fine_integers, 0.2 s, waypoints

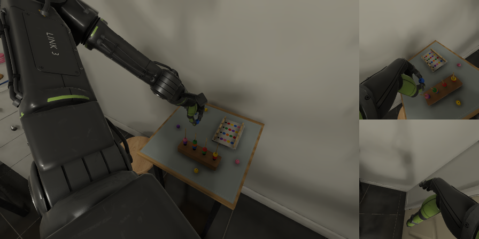R 465 -266 395, 0 0 -100, 100 0 0, 96, tips 15 -12 123, 21 106 124, 4 106 125, -13 107 122, -28 104 102. L 393 367 183, 3 -15 -99, -97 -22 0, 5, tips 16 -33 123, 16 -60 125, 7 -45 63, -10 -42 56, -22 -41 51. Base. Head 51 46. Camera 72 64 636, 43 55 -72, 78 -62 0
46483,-26550,39469,-22205,-22203,19,9600,1495,-1203,12307,2111,10564,12424,395,10632,12533,-1254,10668,12163,-2814,10435,10223,39291,36714,18273,23756,-18910,1800,481,1556,-3268,12330,1647,-6030,12462,675,-4468,6343,-964,-4202,5604,-2176,-4129,5095,0,0,0,8975,7972

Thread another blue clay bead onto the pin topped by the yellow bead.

46449,-26550,39471,-22207,-22201,1,9600,1492,-1200,12307,2112,10562,12425,393,10631,12533,-1256,10666,12164,-2815,10434,10224,40363,31514,18597,20668,-22055,1553,0,1610,-4089,12088,1756,-5175,12195,675,-4473,6339,-974,-4220,5591,-2130,-4109,5136,-11,-1,1,8957,7968
